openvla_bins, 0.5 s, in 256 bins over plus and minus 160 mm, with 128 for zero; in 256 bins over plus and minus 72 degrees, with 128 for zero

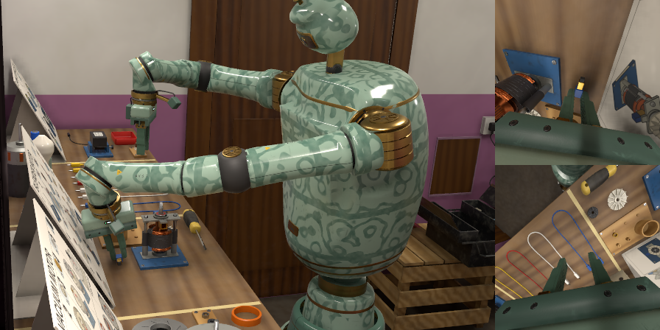R -277 -45 1803, -8 95 29, -5 28 -96, 41. L -291 197 1534, 10 82 56, -97 20 -13, 13. Base. Camera 682, 7 -95 -30

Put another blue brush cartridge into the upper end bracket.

128 128 128 128 128 128 94 141 74 109 127 155 138 16 128 128 128
